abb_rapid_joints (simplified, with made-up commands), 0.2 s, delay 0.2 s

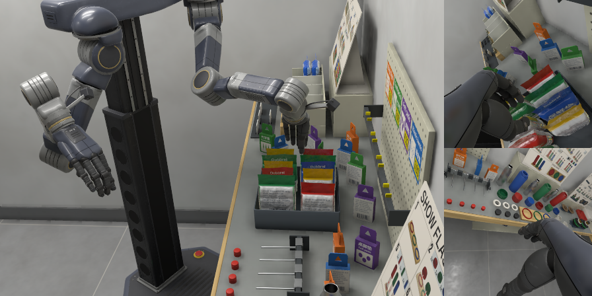R joints 104 37 -41 120 62 -109 -22, 290 -446 1108, 0 -1 -100, 100 0 0, 96, tips 15 -12 123, 21 106 124, 4 106 125, -13 107 122, -28 104 102. L joints -44 63 53 48 -79 -115 117, 516 97 1007, 0 1 -100, 47 -88 -1, 25, tips 15 -27 124, 21 -67 126, 4 -67 125, -12 -68 122, -28 -69 110. Torso joints 696. Base. Camera 1200 -979 1708, -60 64 -48, 76 64 -9
T_ROB_R: MoveAbsJ [103.9,37.3,-41.2,120.0,61.9,-109.1,-21.9], v10, fine, tool0;
T_ROB_R: g_MoveTo 96.0;
T_ROB_R: Set_thumb [15.0,-12.1,123.1];
T_ROB_R: Set_index [21.1,105.7,124.2];
T_ROB_R: Set_middle [4.0,106.3,125.3];
T_ROB_R: Set_ring [-12.5,106.7,121.6];
T_ROB_R: Set_little [-28.1,104.4,102.2];
T_ROB_L: MoveAbsJ [-44.0,63.3,52.9,47.7,-78.6,-115.2,116.7], v10, fine, tool0;
T_ROB_L: g_MoveTo 25.0;
T_ROB_L: Set_thumb [15.2,-27.1,124.0];
T_ROB_L: Set_index [21.1,-67.1,125.5];
T_ROB_L: Set_middle [4.1,-67.2,125.0];
T_ROB_L: Set_ring [-12.4,-67.6,121.6];
T_ROB_L: Set_little [-28.0,-69.5,109.7];
Set_torso [696.4];
Set_base [0.0,0.0,0.0];

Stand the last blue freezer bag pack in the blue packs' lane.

T_ROB_R: MoveAbsJ [103.8,37.5,-41.2,120.0,61.9,-109.1,-21.7], v10, fine, tool0;
T_ROB_R: Set_thumb [14.9,-12.0,123.1];
T_ROB_L: MoveAbsJ [-40.9,64.5,56.9,44.5,-81.2,-110.2,116.1], v150, fine, tool0;
T_ROB_L: g_MoveTo 24.9;
T_ROB_L: Set_thumb [15.1,-27.2,124.0];
T_ROB_L: Set_index [21.1,-66.6,125.1];
T_ROB_L: Set_middle [4.0,-67.6,125.0];
T_ROB_L: Set_ring [-12.5,-68.0,121.6];
T_ROB_L: Set_little [-27.9,-69.3,109.7];
Set_base [0.1,-0.1,0.0];
